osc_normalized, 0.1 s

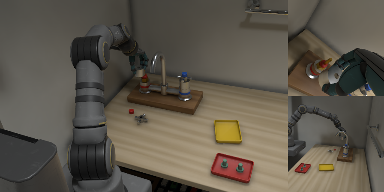R 607 145 166, -1 0 -100, 98 -20 -1, 36, tips 13 13 104, 17 62 105, 3 63 105. Base. Camera -385 -404 763, 74 40 -54, 43 -90 -8

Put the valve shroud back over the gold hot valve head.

[0.061, 0.014, -0.019, 0.001, -0.004, -0.049, 0.46, 0.000, 0.000, 0.000, 0.000, 0.000, 0.000, 0.000, 0.000, 0.000, 0.000, 0.000, 0.000]
